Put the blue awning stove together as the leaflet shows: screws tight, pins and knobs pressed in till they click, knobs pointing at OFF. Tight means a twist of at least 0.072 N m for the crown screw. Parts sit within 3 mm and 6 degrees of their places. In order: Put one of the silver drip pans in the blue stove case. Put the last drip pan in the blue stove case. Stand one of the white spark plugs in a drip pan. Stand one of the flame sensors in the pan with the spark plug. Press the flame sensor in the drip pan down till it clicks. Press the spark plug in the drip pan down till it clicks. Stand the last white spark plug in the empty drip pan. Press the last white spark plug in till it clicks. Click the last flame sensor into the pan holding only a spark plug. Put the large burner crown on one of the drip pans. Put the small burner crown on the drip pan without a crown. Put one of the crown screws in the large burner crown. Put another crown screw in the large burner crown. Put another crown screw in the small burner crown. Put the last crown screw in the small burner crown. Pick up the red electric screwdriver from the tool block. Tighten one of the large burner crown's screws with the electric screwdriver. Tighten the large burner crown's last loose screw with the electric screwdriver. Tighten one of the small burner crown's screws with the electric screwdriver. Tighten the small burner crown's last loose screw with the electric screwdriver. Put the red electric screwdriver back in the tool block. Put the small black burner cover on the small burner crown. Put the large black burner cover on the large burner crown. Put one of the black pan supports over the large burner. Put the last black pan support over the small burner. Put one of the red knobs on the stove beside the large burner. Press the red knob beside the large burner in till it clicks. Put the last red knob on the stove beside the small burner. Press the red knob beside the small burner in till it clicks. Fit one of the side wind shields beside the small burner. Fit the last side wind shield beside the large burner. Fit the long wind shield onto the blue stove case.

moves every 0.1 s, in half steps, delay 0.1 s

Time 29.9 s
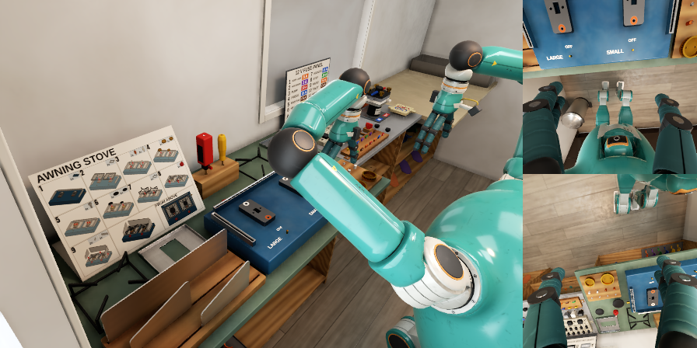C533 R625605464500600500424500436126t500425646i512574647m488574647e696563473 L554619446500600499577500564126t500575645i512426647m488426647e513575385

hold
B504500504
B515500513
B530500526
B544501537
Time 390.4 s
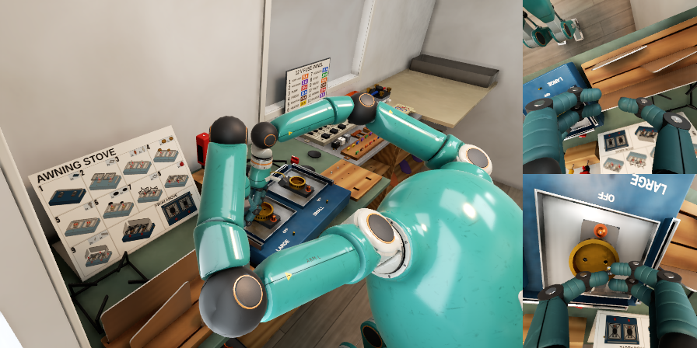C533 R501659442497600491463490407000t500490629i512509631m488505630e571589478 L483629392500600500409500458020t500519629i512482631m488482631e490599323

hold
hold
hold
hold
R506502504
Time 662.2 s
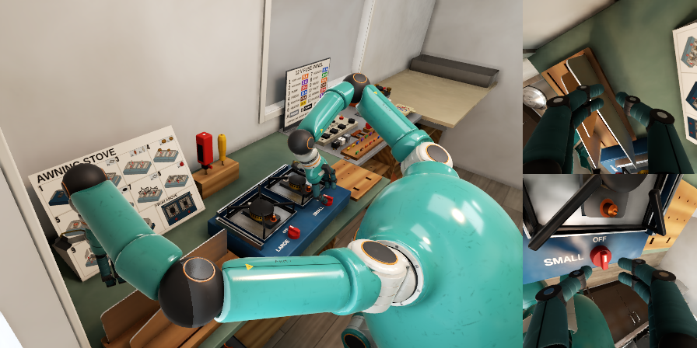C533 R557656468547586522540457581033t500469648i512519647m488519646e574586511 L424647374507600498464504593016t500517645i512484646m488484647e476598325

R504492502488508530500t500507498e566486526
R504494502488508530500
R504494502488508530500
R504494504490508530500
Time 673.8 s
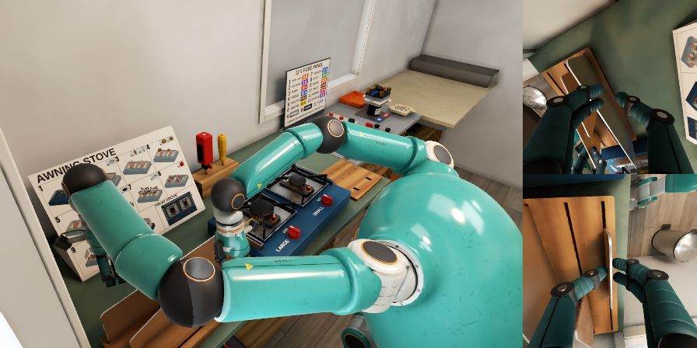C533 R490663382509599492576488437005t500489645i512511646m488511646e539590436 L424647375507600498464504593016t500517645i512484646m488484647e476598325

Rt500505500i500496500m500496500
Rt500499500i500500501m500496500
Rt500507497i500495498m500495498
Rt500520488i500484492m500485492
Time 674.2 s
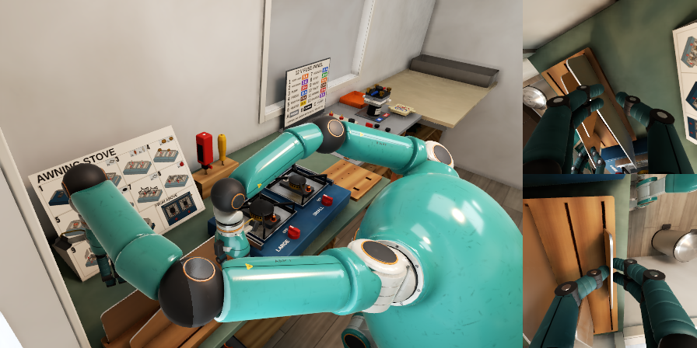C533 R490663382509599492576488437001t500491646i512509647m488509647e539590436 L424647375507600498464504593016t500517645i512484646m488484647e476598325

Rt500532478i500475486m500477486
Rt500533476i500474485m500474485
Ri500474485
hold
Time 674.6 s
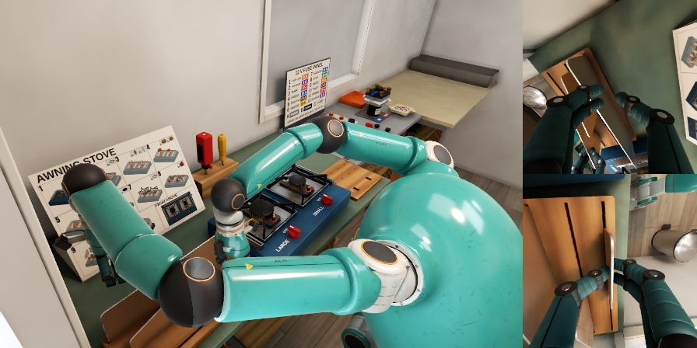C533 R490663382509599492576488437000t500494644i512508646m488507646e539590436 L424647374507600498464504593016t500517645i512484646m488484647e476598325

Rt500531478
Rm500474485
R500496500
R500476500
R500452500500498500500
R502432500500492500500
R502418500500486500500
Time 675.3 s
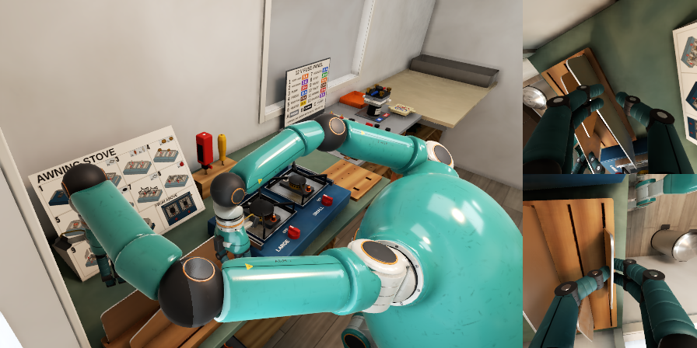C533 R490658382509599492577488437000t500494644i512507646m488507646e540588436 L424647375507600498464504593016t500517645i512484646m488484647e476598325

R502404502500480500500
R506396508500472500500
R516406528500468500500
R528426554500466500500
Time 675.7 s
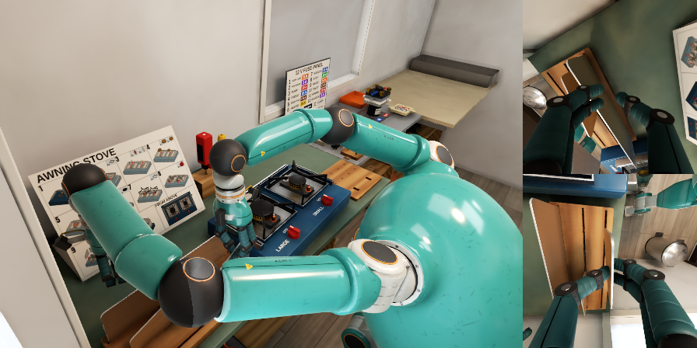C533 R490638383510599493586488450000t500494644i512507646m488507646e543582434 L424647374507600498464504593016t500517645i512484646m488484647e476598325

R538456578502468498500
R544484592502470498500
R548498596500472498500e519478618
R550500598500472498500
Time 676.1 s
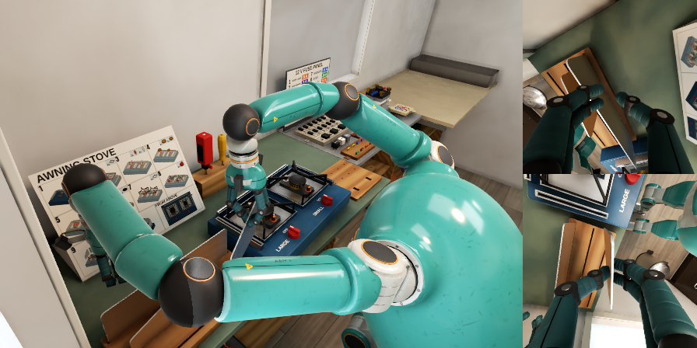C533 R497627398511599497595488472000t500494644i512507646m488507646e547571450 L424647375507600498464504593016t500517645i512484646m488484647e476598325

R548502598500472498500
R548502598500474498500
R548502596500474498500
R548502596502472498500
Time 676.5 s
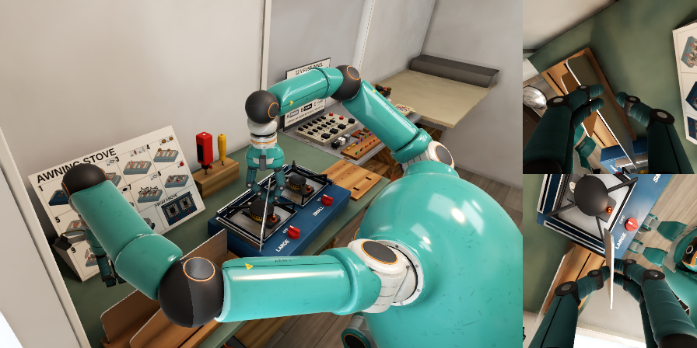C533 R508627420512599498599488493000t500494644i512507646m488507646e554569475 L424647375507600498464504593016t500517645i512484646m488484647e476598325

R550500598502472498500
R550500598500474498500
R548500596500474500500e562508572
R548502596502472500500e564510566
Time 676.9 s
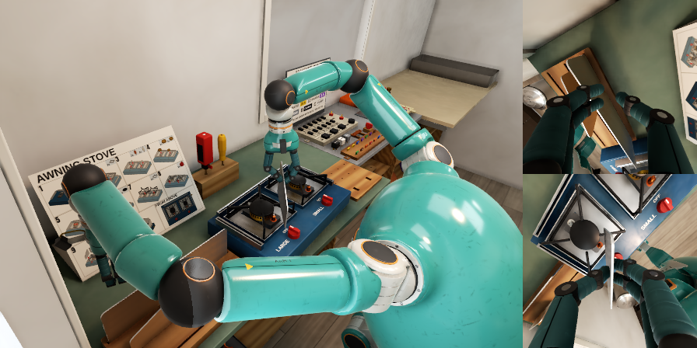C533 R518627442512599501598488513000t500494644i512507646m488507646e566571494 L424647374507600498464504593016t500517645i512484646m488484647e476598325

R548500598502472498500e568514564
R548500596500474498500e570518560
R550502598500472498500e576514552
R548500598500472500500e580514546
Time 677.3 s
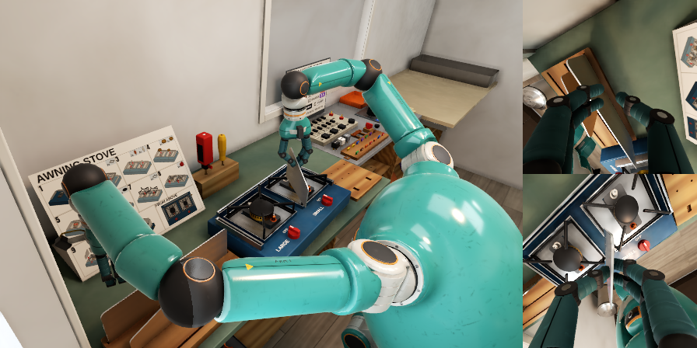C533 R528627464512599504593488533000t500494644i512507646m488507646e581574509 L424647374507600498464504593016t500517645i512484646m488484647e476598325

R548500596500472500500e578520542
R550500598502472500500e574526536
R550500596502474500500e576526530
R548502598500472500500m500473484e576528526
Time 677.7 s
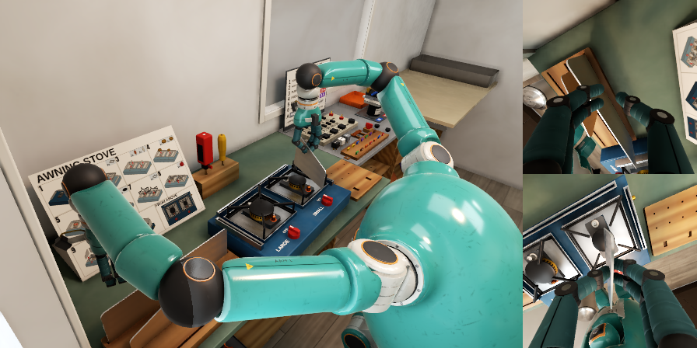C533 R539627485510599506584488552000t500494644i512507646m488507646e599578518 L424647375507600498464504593016t500517645i512484646m488484647e476598325

R546506594500472498500e570526520
R544514588502472498500e562524514
R534528566502474500500
R522544542502476500500
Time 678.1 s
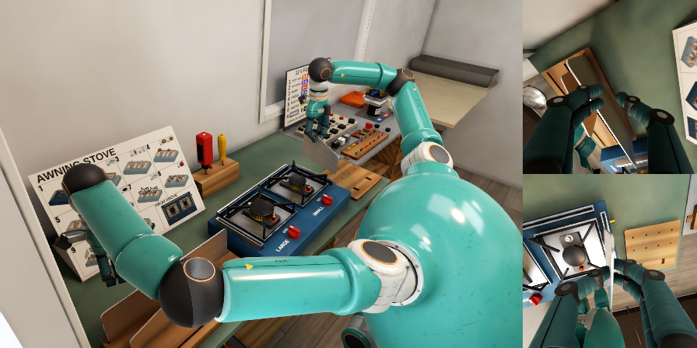C533 R548628506509599508572488569000t500494644i512507646m488507646e614584523 L424647375507600498464504593016t500517645i512484646m488484647e476598325

R512550522502480500500
R504546508500486500500
R500526502500492500500
R500508500
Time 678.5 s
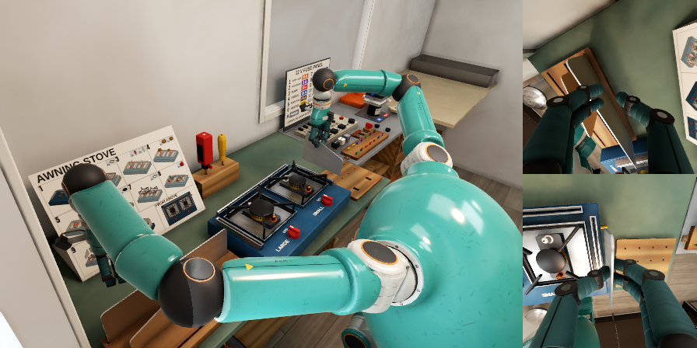C533 R551638512508599510561488578000t500494644i512507646m488507646e620589524 L424647375507600498464504593016t500517645i512484646m488484647e476598325

hold
hold
hold
R484494498504500504500
R468488498510498510500
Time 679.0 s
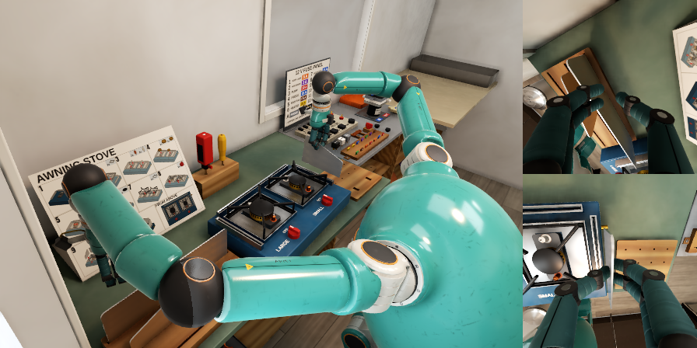C533 R552639512508599510560487579000t500494644i512507646m488507646e620589525 L424647374507600498464504593016t500517645i512484646m488484647e476598325

R464486496512498512500
R468488496510498510500
R482504498506498506500
R494518500
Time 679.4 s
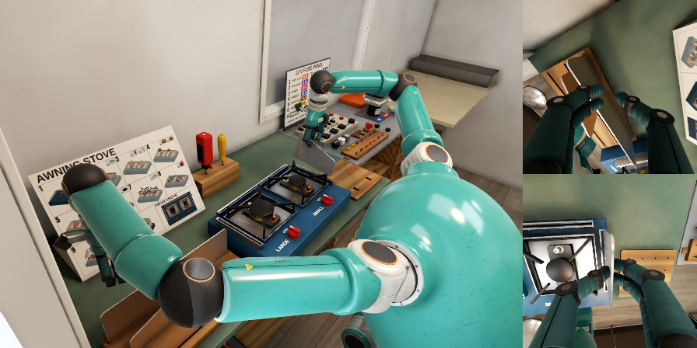C533 R544637512500599517560486579000t500494644i512507646m488507646e616588524 L424647374507600498464504593016t500517645i512484646m488484647e476598325

R498518498
R498510498
R500508500
R504506502
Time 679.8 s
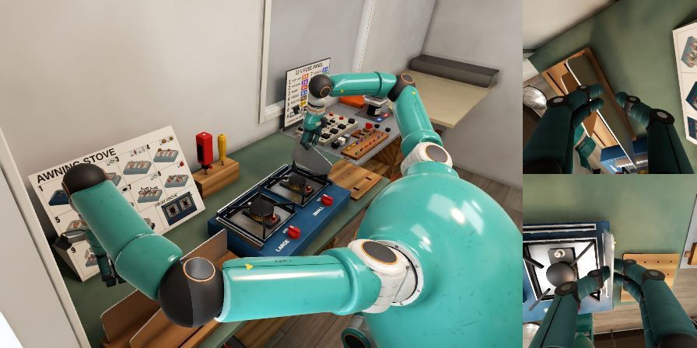C533 R543640511499598518559486579000t500494644i512507646m488507646e616589525 L424647375507600498464504593016t500517645i512484646m488484647e476598325

R506506504
R506506504
R504506498
R504506492
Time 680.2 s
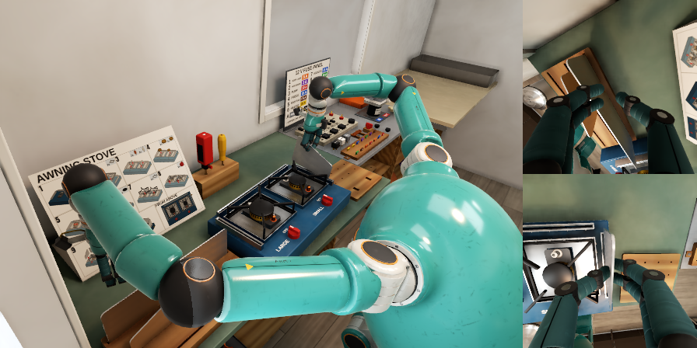C533 R544642512499598518559486579000t500494644i512508646m488507646e617589525 L424647375507600498464504593016t500517645i512484646m488484647e476598325

R510504488
R514502488
R512502490
R508502492498500496500
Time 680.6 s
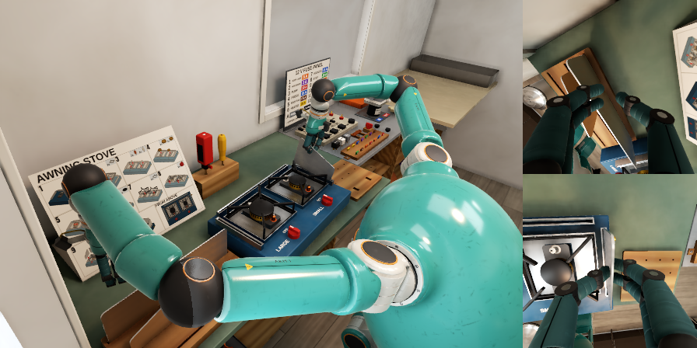C533 R547643510499598518559486579000t500494644i512508646m488507646e619590525 L424647375507600498464504593016t500517645i512484646m488484647e476598325

R500506500494500492500
R492512506490500490500t500530479m500473482
R490514508490500488500e476498500
R492514508492500488500e476494498
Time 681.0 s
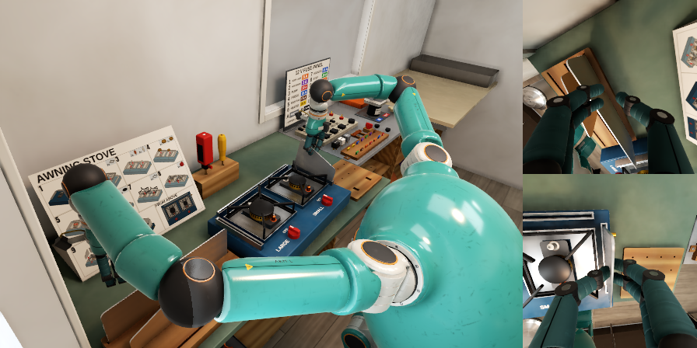C533 R546644510503599514559487580000t500494644i512507646m488507646e616590525 L424647374507600498464504593016t500517645i512484646m488484647e476598325

R492510506494500492500e482500500
R492508506496500494500
hold
R496502502
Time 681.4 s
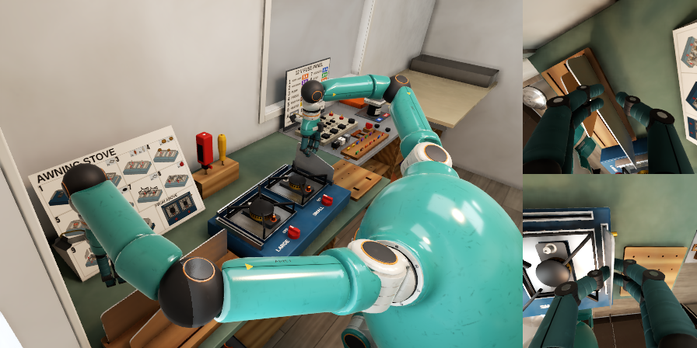C533 R545647511510599509558486580000t500494644i512507646m488507645e612590525 L424647374507600498464504593016t500517645i512484646m488484647e476598325

R498502502
hold
hold
hold
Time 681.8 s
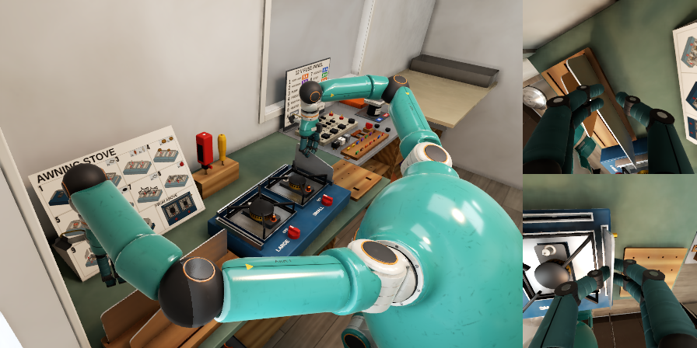C533 R544647511511599509558486580000t500494644i512508646m488507645e611590525 L424647375507600498464504593016t500517645i512484646m488484647e476598325

Rt500526484i500478489m500476487
Rt500521488i500483491m500481489
Rt500516492i500487494m500485492
Rt500510496i500492497m500489495
Rt500505499i500496499m500493497
Rt500504499i500497499m500495498
Rt500503499i500498499m500497498
Rt500501499i500499499m500499499
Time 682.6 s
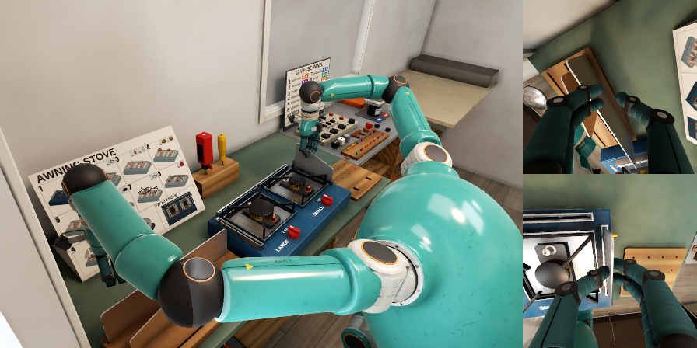C533 R544647511510599509558486581000t500492646i512509647m488508646e611590525 L424647374507600498464504593016t500517645i512484646m488484647e476598325

Rt500500499i500500499m500500499
Rt500498500i500501500m500501500
Rt500497500i500503500m500503500
Rt500496500i500504500m500504500
Rt500489500i500509500m500510500
Rm500508501
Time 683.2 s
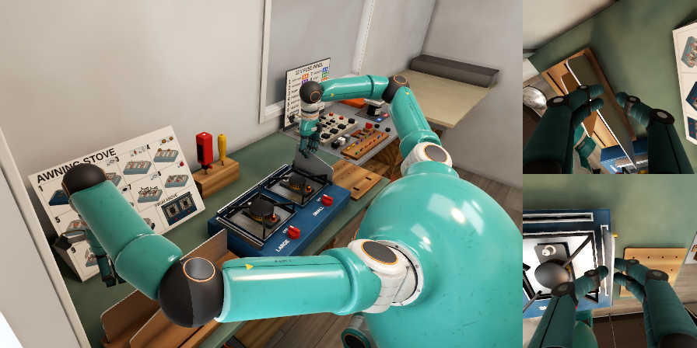C533 R544647511511599509558486580007t500488645i512512646m488512646e611590525 L424647374507600498464504593016t500517645i512484646m488484647e476598325

Rt500493500
hold
hold
hold
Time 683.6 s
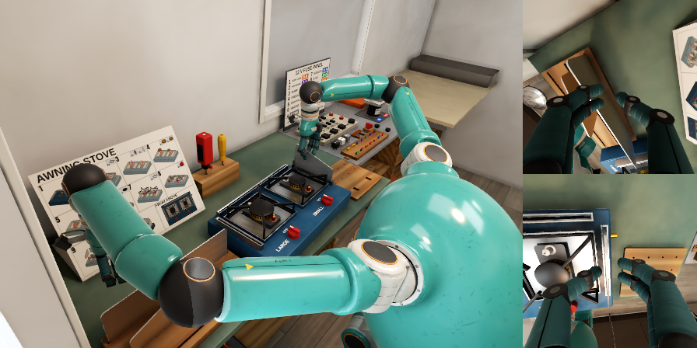C533 R544647511511599509558486580022t500480645i512519647m488519647e611590525 L424647374507600498464504593016t500517645i512484646m488484647e476598325

R500498500
R500486500
R500472500
R500464500
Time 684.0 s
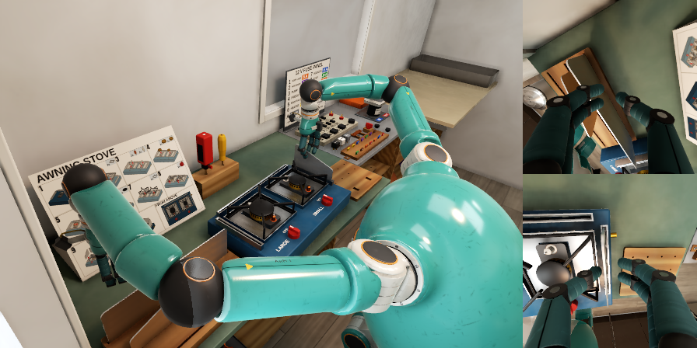C533 R544645511510599509558486580022t500480645i512519647m488519647e611590525 L424647375507600498464504593016t500517645i512484646m488484647e476598325

R500464498
R500476498
hold
hold
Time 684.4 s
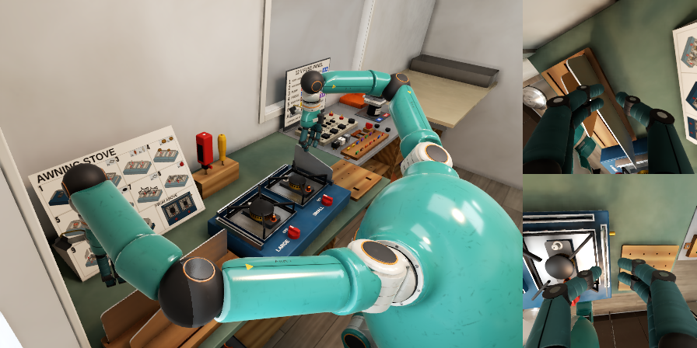C533 R544639511511599510558486580022t500480645i512519647m488519647e611588524 L424647374507600498464504593016t500517645i512484646m488484647e476598325

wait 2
R498516498
R496530496
R496534496
R500530498
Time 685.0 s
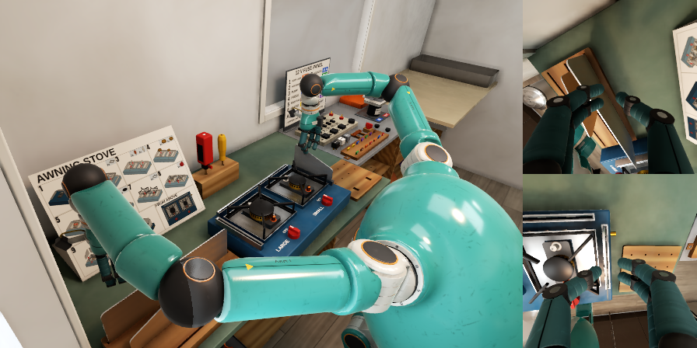C533 R544642511511599510558486581022t500480645i512519647m488519647e611589525 L424647374507600498464504593016t500517645i512484646m488484647e476598325

R504520504
R506510508
hold
hold
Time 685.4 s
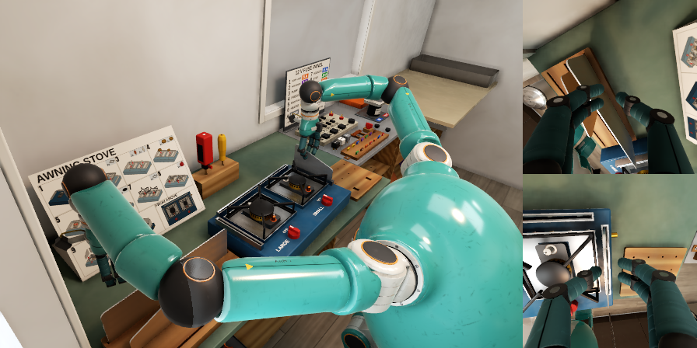C533 R544647511511599509558486581022t500480645i512519647m488519647e611591525 L424647375507600498464504593016t500517645i512484646m488484647e476598325

hold
Rt500505500i500495500m500495500
hold
Rt500505500i500495500m500494500
Rt500505500i500495500m500494500
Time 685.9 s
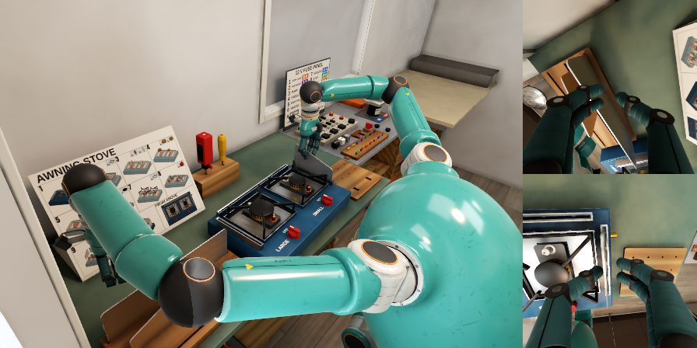C533 R544647511511599509558486581016t500483645i512516647m488516647e612591525 L424647374507600498464504593016t500517645i512484646m488484647e476598325

Rt500505500i500495500m500494500
Rt500505500i500495500m500494500
Rt500505500i500495500m500494500
Rt500505500i500495500m500495500
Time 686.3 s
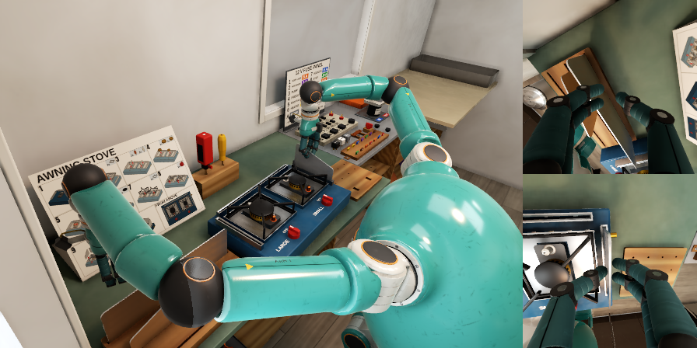C533 R544647511511599509558486580005t500489645i512511647m488509647e612591525 L424647374507600498464504593016t500517645i512484646m488484647e476598325

Rt500499500i500495500m500499500
Rt500501499i500499499m500498498
Ri500500499
Ri500501499m500499499
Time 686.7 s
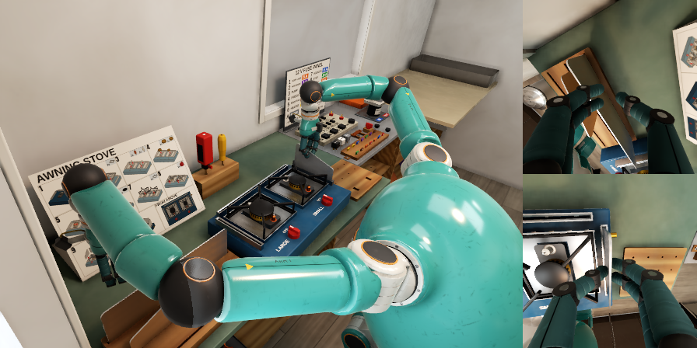C533 R544647511511599509558486580001t500489646i512507647m488507647e612591525 L424647374507600498464504593016t500517645i512484646m488484647e476598325

hold
hold
R500500502
hold
hold
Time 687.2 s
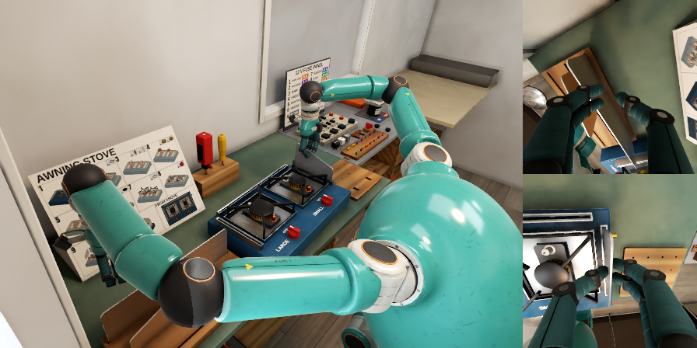C533 R544647512511599509558486581001t500490645i512509646m488508647e612591525 L424647374507600498464504593016t500517645i512484646m488484647e476598325

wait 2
Rt500501500m500499500
Rt500499500m500499500
Rt500498500i500502500m500502500
Rt500497500i500503500m500503500
Rt500496500i500505500m500505500
Rt500491500i500509500m500511500
Ri500508500
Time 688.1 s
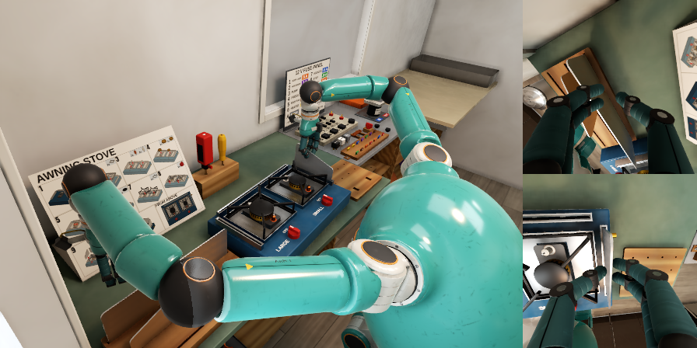C533 R544647512511599509558486580008t500486646i512512646m488511647e612591525 L424647375507600498464504593016t500517645i512484646m488484647e476598325

Rt500495500m500507500
hold
hold
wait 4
R502492500
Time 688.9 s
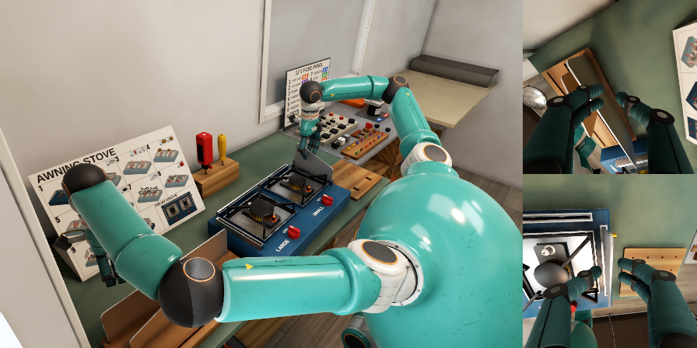C533 R544647512511599509558486580022t500480646i512519646m488519647e612591525 L424647374507600498464504593016t500517645i512484646m488484647e476598325

R502480500
R500468500
R498462500e500484494
R500470500
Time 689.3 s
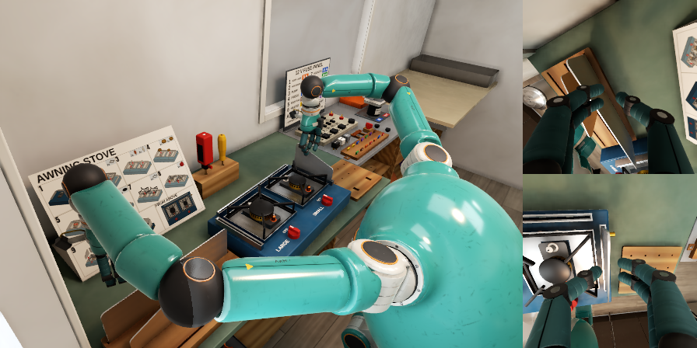C533 R544642512510599510558486580022t500480646i512519646m488519647e612590525 L424647375507600498464504593016t500517645i512484646m488484647e476598325

R500486500
hold
R500500500
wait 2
R500478500 L506498500500512500500t500501500i500499500m500499500
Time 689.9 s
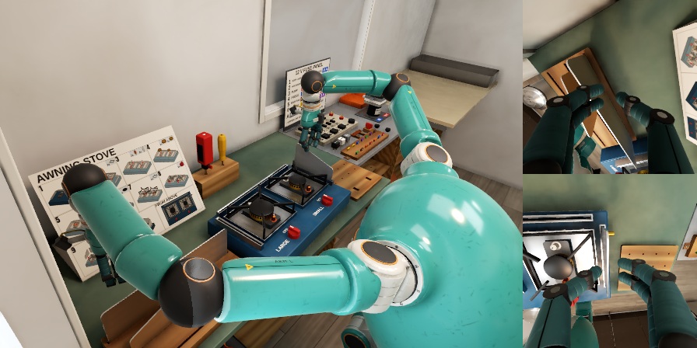C533 R544639512511599510558486580022t500480646i512519646m488519647e612588524 L424647375507600498464504593016t500517645i512484646m488484647e476598325

R504460502 L514496498498524500500
R526460508 L518496496498532502500
R550470514 L520496496500536502500
R552490514498500500500 L522496496500538500500
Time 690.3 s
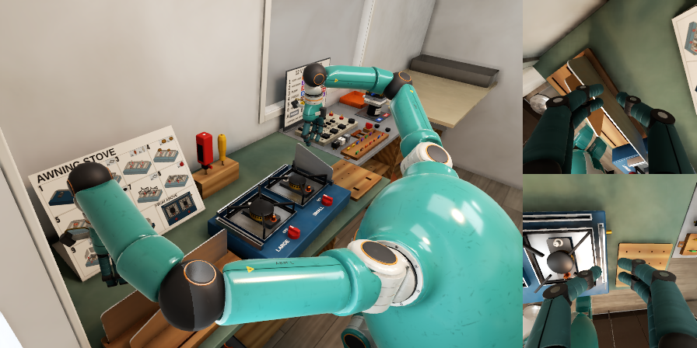C533 R547633513511599510558486580022t500480646i512519646m488519647e614587524 L426646374506600496479505598018t500518645i512483646m488483647e476598324

R540506512 L520496496498538500500
R520508508 L520496496498538500500
L520494496500538502500e510488484
R500500500 L520494496500538502500e510490484
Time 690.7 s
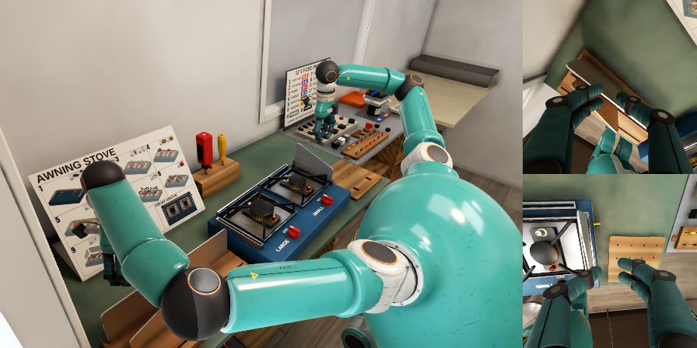C533 R555632515511599509558487580022t500480646i512519646m488519647e622588524 L431645373504600494508505600018t500518645i512483646m488483647e478597320

L520496496498536500500
L520498494498536500500
L520496496500538500500
L520494496500538500500
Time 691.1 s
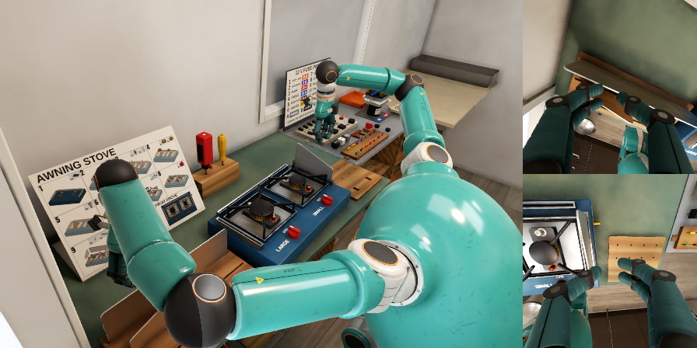C533 R555632515511599509558486580022t500480646i512519646m488519647e622588524 L435644372501600493536506593018t500518645i512483646m488483647e480596317

L522494496498538502500
L520496496498538502500
L520496496500536500500
L520496496500536500500
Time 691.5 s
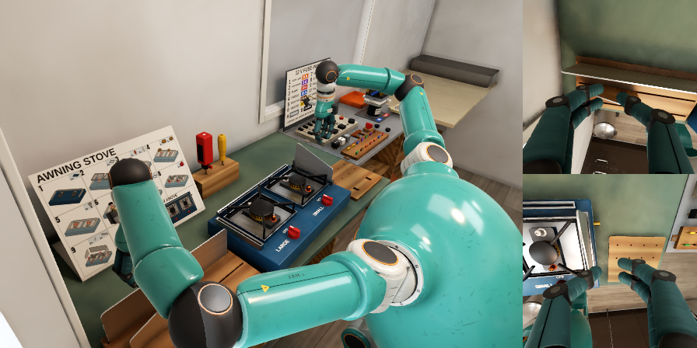C533 R555632515511599509558486580022t500480646i512519646m488519647e622588524 L440643371498600492561508579018t500518645i512483646m488483647e482596313

L520494494500538502500
L522494494500538502500
L522496494498536500500
L520496496500538500500
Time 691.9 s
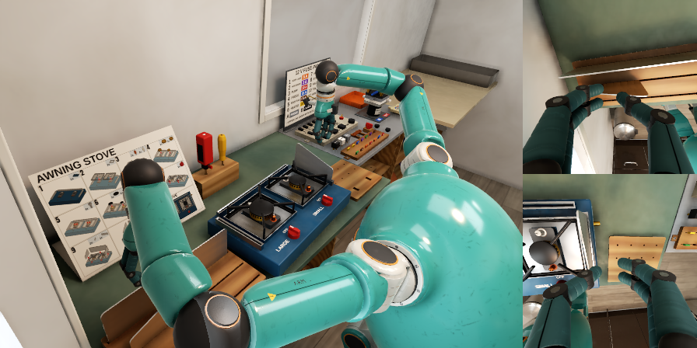C533 R555632515511599509558486580022t500480646i512519646m488519647e622588524 L444642370494600493581509558018t500518645i512483646m488483647e485596309

L520496496500538500500
L520496494500538500500
L520496494502536500500
L520494496502536502500
